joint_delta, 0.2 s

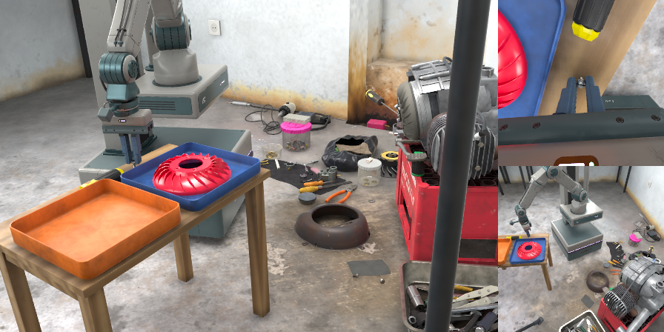R joints 69 42 -15 99 16 41 -7, 145 -523 449, 0 1 -100, -100 -7 0, 12. Torso joints 107. Base. Camera 746 -1589 952, -25 87 -42, 97 25 -6

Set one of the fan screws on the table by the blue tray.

R501505502502502494499496
